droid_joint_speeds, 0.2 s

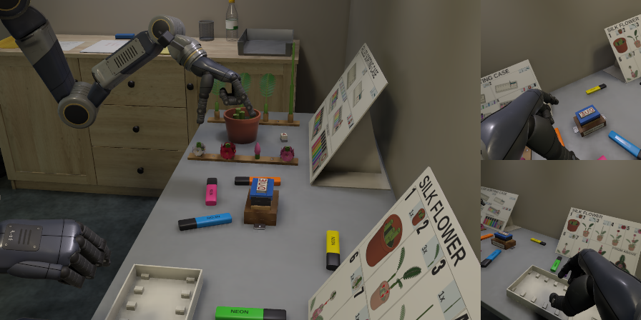R joints -29 20 85 107 41 -101 -44, 436 -269 142, 22 50 -84, 95 8 29, 18, tips 15 24 124, 15 70 126, 7 44 74, -10 40 66, -22 39 60. L joints 34 27 -28 101 32 -76 7, 559 199 196, 17 -34 -92, -98 1 -18, 72, tips 15 13 123, 15 -106 124, 7 -43 74, -10 -40 66, -21 -39 60. Torso joints 589. Base. Camera 716 -769 558, -12 89 -43, 99 13 0

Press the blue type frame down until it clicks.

done
